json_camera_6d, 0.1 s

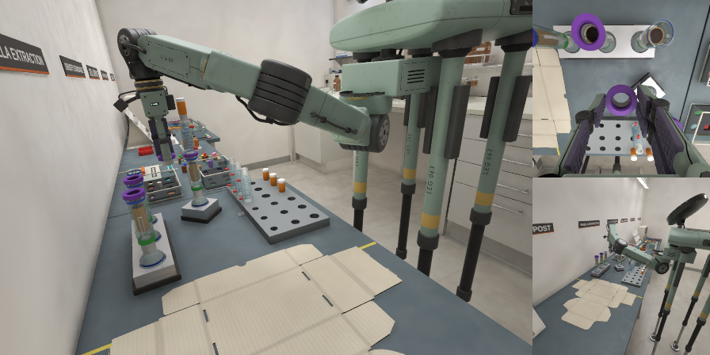R -259 -68 705, 10 93 36, -42 -29 86, 42. Base. Camera 1200, -8 -93 -36
{"arm": {"position": [-0.259, -0.068, 0.705], "rotation": [-0.902, 0.237, -0.360, -0.420, -0.294, 0.859], "gripper": 0.042}, "base": [0.000, 0.000, 0.000]}

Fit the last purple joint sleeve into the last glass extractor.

{"arm": {"position": [-0.316, -0.073, 0.711], "rotation": [-0.890, 0.235, -0.390, -0.447, -0.283, 0.849], "gripper": 0.039}, "base": [0.000, 0.000, 0.000]}
